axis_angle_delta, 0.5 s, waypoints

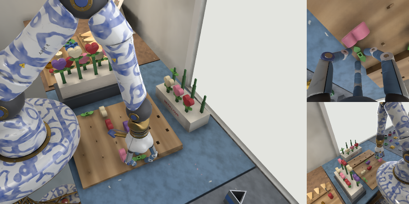R 367 -155 30, 0 0 -100, 96 29 0, 34, tips 0 -25 147, 22 13 147, -22 13 147. Base. Camera 129 -568 792, 40 58 -71, 84 -54 4

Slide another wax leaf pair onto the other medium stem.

position: 0.0 0.0 -0.3; rotation: -0.04 -0.20 -0.98 0.6; gripper: 2.7; thumb: 0.0 0.5 -0.1; index: -0.4 -0.3 0.0; middle: 0.4 -0.3 0.0
base: 0.0 -0.1 0.0
